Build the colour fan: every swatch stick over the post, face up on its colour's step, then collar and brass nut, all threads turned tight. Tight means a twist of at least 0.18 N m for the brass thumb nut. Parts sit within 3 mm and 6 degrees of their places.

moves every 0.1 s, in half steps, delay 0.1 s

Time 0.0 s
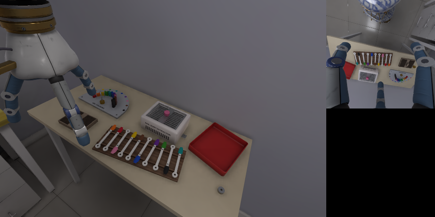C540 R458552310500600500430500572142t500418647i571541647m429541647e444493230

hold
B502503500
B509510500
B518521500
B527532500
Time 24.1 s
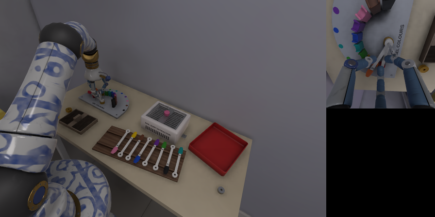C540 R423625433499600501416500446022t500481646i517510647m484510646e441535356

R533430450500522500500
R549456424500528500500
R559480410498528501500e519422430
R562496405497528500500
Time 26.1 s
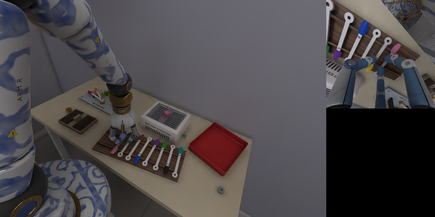C540 R474626356500600500405500533022t500481646i517510647m484510646e454498310

R500510500500502500500
hold
hold
hold
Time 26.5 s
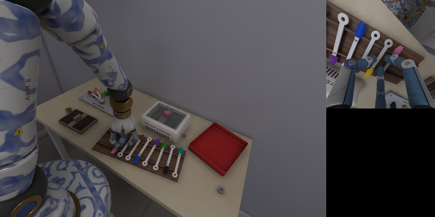C540 R474629355500600500406500535022t500481646i517510647m484510646e456499312

R500508500
R501516502
R501520502
R501518502502502499500
R499514498
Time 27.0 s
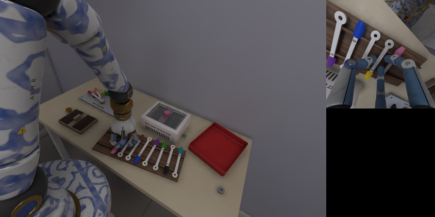C540 R474632356500600500406500535022t500481646i517510647m484510646e457501315

R500508500
hold
hold
Rt500502500i497498500m502499500
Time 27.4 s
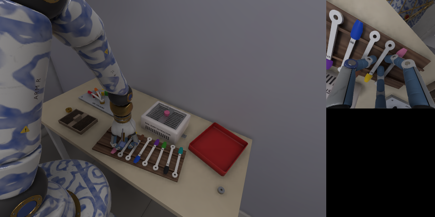C540 R474634356500600500407500536022t500481646i517510647m484510646e457501316

Rt500505500i495497500m504498500
Ri495497499
Rt500505500i495498499m504497500
Rt500501499i497498499m502499499
Rt500503498i496497498m503497498
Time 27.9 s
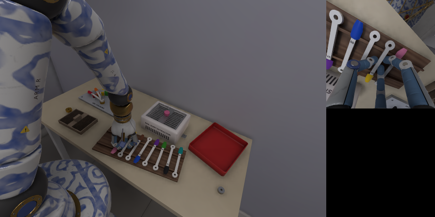C540 R474634356500600500407500536014t500485647i512507647m487508647e457501316

R500498500i497497498
R500486500t500505499m503497499
R500470500i498497499
R497440502500496500500
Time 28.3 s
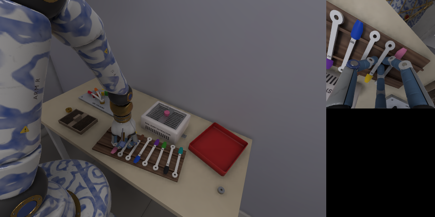C540 R474633356500600500407500536011t500485646i510507646m489507646e457501315

R493418510498490501500
R480410531500486500500
R469422554500482500500
R455446576498480501500
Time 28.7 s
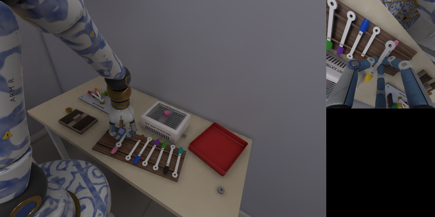C540 R472618358500600501405500530011t500485647i510507646m489507646e451496305

R447472589498480501500t500504498i499496499m501497499
R442490598500480500500e497520561
R442498598500480500500e494524568
R442500598500480500500
